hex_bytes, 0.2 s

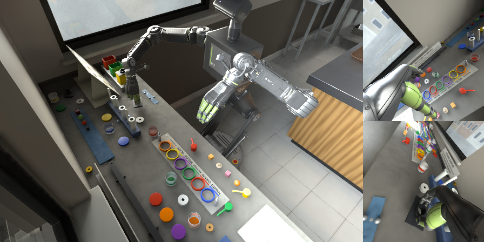R -267 898 1018, -1 100 0, 21 0 -98, 29, tips 15 23 124, 24 67 125, 7 67 125, -10 40 59, -21 39 54. L 123 613 628, 0 100 0, 84 0 54, 96, tips 15 12 123, 21 -106 124, 4 -106 125, -13 -107 122, -28 -104 102. Base. Camera 962, 0 73 68, 100 -1 0

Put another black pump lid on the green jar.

79A6F56428047FD8D1DA980D8297F18007EC7FA7F77EA7F780180B7EB7FA80E7F1800800800800800800000800800800800800800800800800800800800800800800800800800
